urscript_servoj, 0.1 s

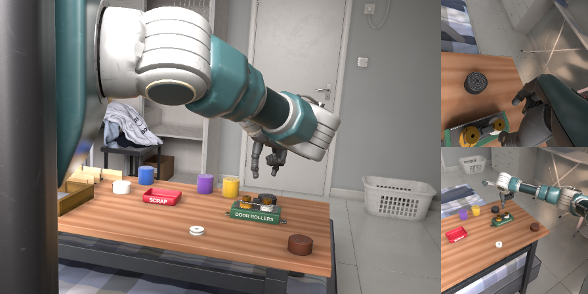R joints 57 50 -53 74 31 -87 80, 633 -436 136, 0 0 -100, 44 -90 0, 32, tips 15 12 125, 15 74 126, 6 43 74, -10 40 66, -22 39 60. Torso joints 715. Camera -478 -177 432, 97 -11 -20, -10 -99 6
servoj([0.9978, 0.8792, -0.9337, 1.2917, 0.5404, -1.5193, 1.3982])
rq_move(171)
set_thumb([0.015, 0.012, 0.125])
set_index([0.015, 0.074, 0.126])
set_middle([0.006, 0.043, 0.074])
set_ring([-0.010, 0.040, 0.066])
set_little([-0.022, 0.039, 0.060])
set_torso([0.715])

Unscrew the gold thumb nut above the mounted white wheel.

servoj([0.9806, 0.8722, -0.9355, 1.2803, 0.5314, -1.4983, 1.4081])
rq_move(190)
set_thumb([0.015, 0.016, 0.124])
set_index([0.015, 0.073, 0.126])
set_little([-0.021, 0.039, 0.060])
